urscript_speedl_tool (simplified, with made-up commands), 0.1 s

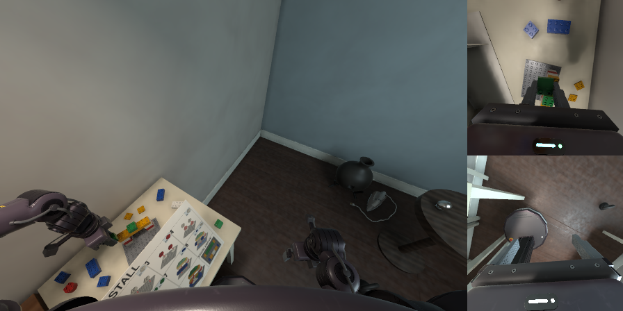R 249 687 116, 0 100 0, 100 0 2, 110. L -459 661 170, 1 100 0, -72 1 69, 30. Base. Camera 803, 0 75 67, 100 0 0

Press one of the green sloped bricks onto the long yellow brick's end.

right: speedl(in_tool([0.000, 0.000, 0.000, 0.00, 0.00, 0.00]), a=5)
right: rq_move(0)
left: speedl(in_tool([-0.075, 0.062, 0.064, 0.01, -0.03, 0.38]), a=5)
left: rq_move(208)
set_base([0.000, 0.000, 0.00])
